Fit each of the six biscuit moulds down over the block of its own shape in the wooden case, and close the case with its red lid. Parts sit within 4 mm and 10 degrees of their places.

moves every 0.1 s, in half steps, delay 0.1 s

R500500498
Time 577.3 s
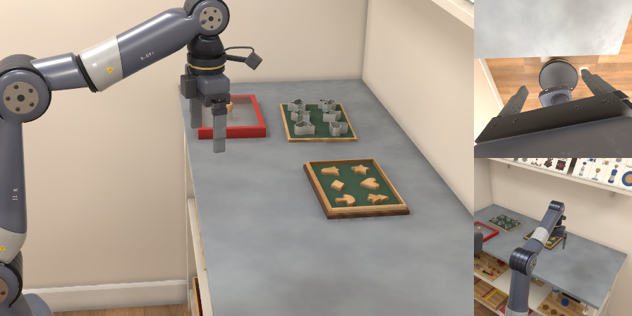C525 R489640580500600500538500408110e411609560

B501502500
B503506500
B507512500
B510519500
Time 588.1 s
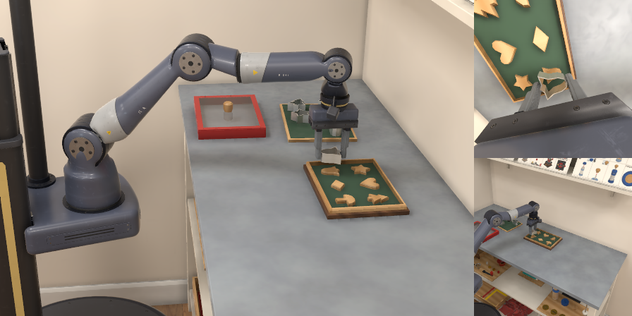C525 R561698685500600500401500486052e477638697

R498514500
R498506500
hold
R498500500
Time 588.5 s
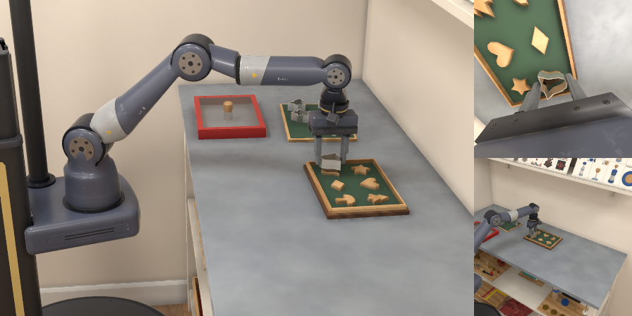C525 R561701685500600500401500486052e477638697

R498500500
hold
hold
hold
R500504500
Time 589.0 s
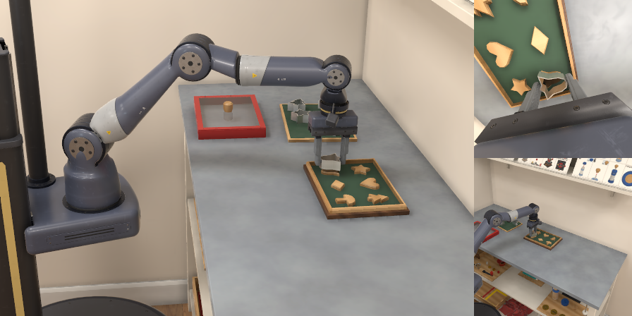C525 R561702685500600500401500486052e477638697

R502510500
R502516500
R500516500
R498512500
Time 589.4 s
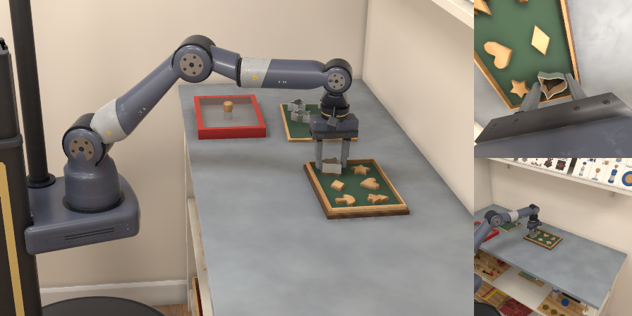C525 R561704685500600500401500486052e478639697

R498508500
R498504500
hold
hold
R498502500500500500511
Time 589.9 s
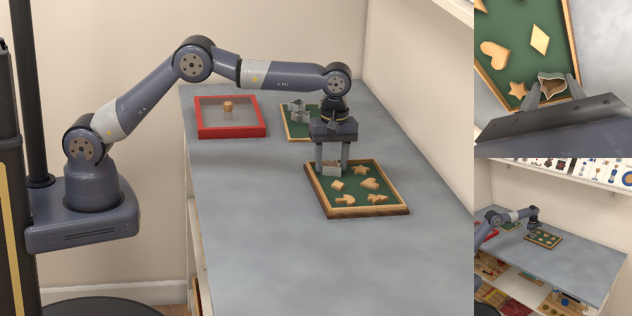C525 R561706685500600500401500486052e478639697

hold
R498500500
hold
R498488500
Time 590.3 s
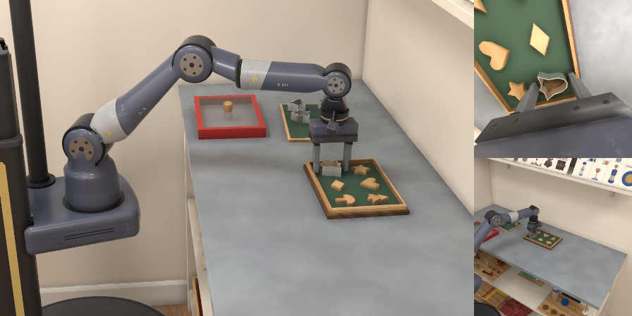C525 R561706685500600500401500486063e478639697

R498476500
R496456513500494500500
R494438537496484499500
R489440569491472497503
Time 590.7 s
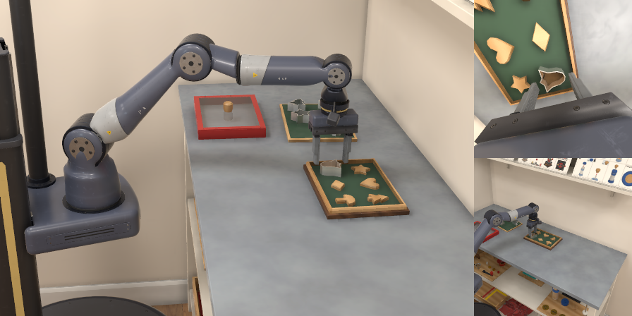C525 R561699687500600500401500483063e477639698

R482460600489460498500
R480480621487448496507
R480492625485442492500
R480498625486438490500
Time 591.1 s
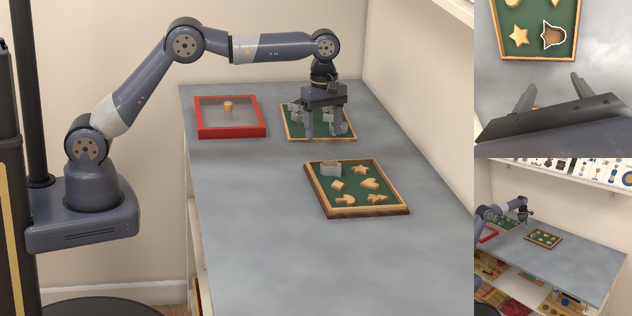C525 R558692710505600491412500452071e471631709

R481498627488436490500
R480498625490436488500
R482498621490438488500
R480498623492440487500
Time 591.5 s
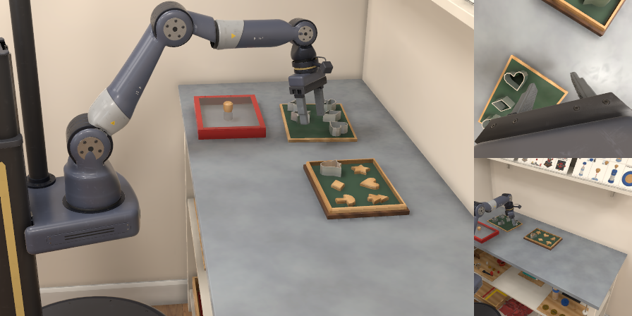C525 R553692737519597487445500417071e462625721

R480500623496446487500
R481502617498456488500
R483506606498468490500
R489514579499480494500
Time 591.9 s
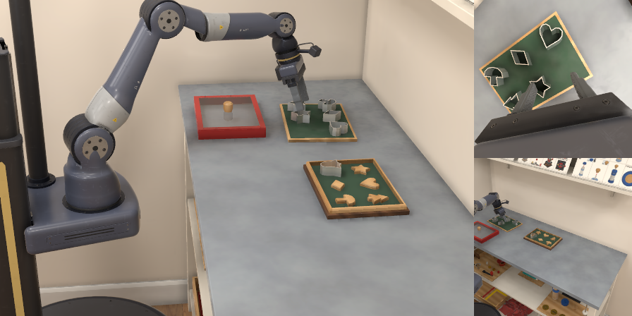C525 R549693764532595493479500402071e456622730

R493522542
R498522512502498500500
R498514500
R498506498
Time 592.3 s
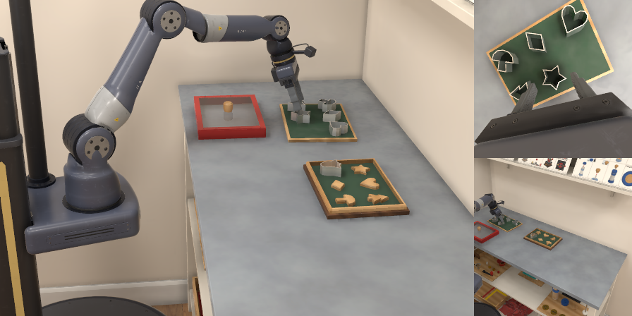C525 R548697772534594495486500401071e456624734

hold
R500500498
hold
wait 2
R498514498
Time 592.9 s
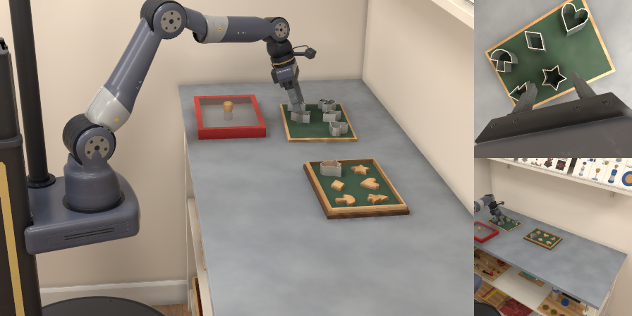C525 R548698772534594495485500401071e456624734

R498532498
R500534498
R500528498
R498514498502502498500
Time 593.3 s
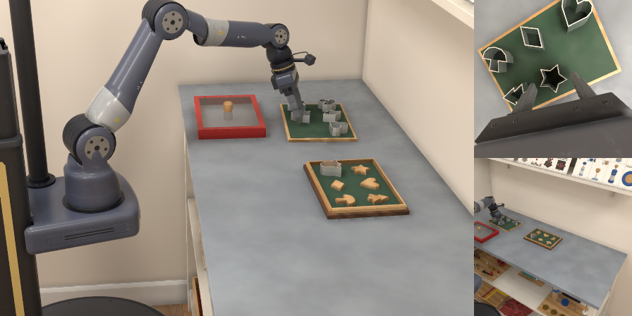C525 R548703772534594495485500401071e457625735

R498504498
R498498498500500500500
R500498498500500500480
R500500498500500500500
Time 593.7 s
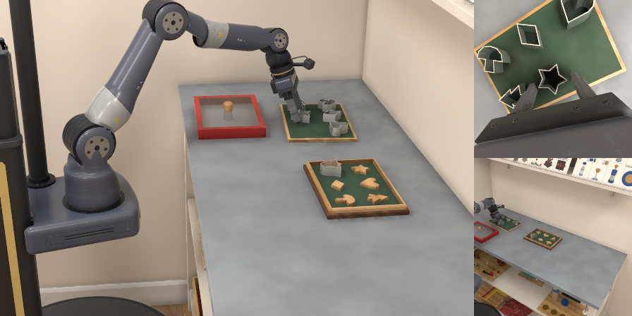C525 R548705772534594495485500401071e457625735

hold
hold
hold
hold
R498484498500500500490
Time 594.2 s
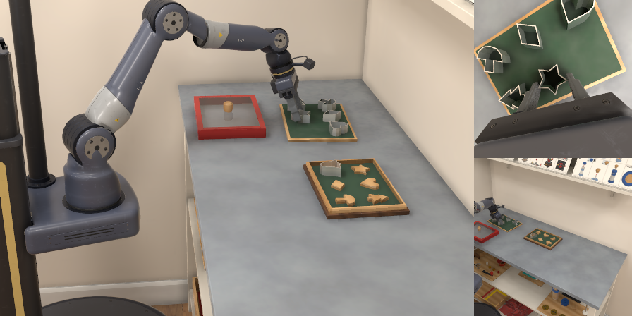C525 R548705772534594495485500401056e457625735

R501464494500498500500
R509440472500492500500
R519430442500486500500
R527446410500476500500
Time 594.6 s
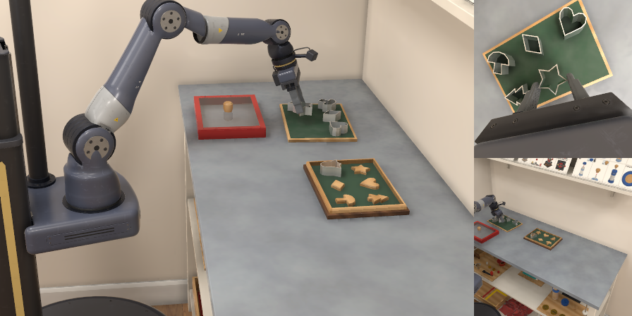C525 R549696768535594496489500401056e456624733

R538472386500468500500
R542488375500462502500
R542494373500458500500
R542498375500456500500
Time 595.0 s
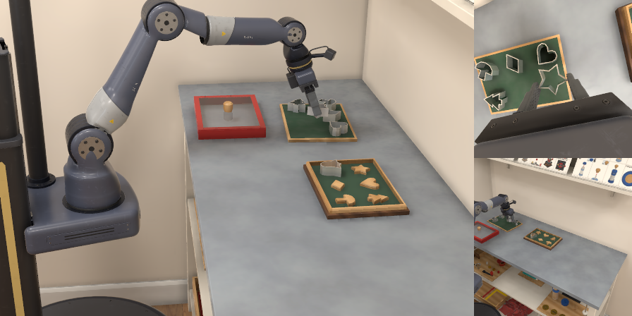C525 R558691744533594506514501401056e457621722

R542500373498456500500
R544500373498456500500
R544500373500456498500
R542502373500458498500
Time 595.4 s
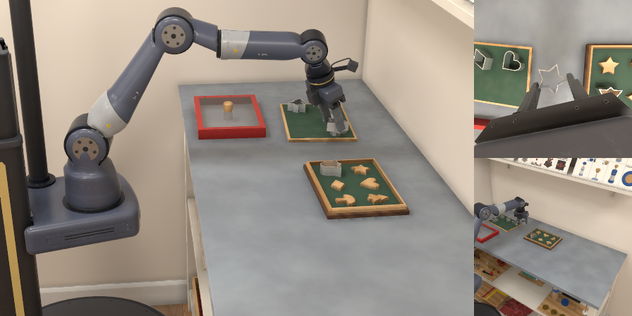C525 R568691717530594516546500411056e465626709

R542504375500462500500
R537516392500472500500
R530528412498480500500
R517530446498490498500
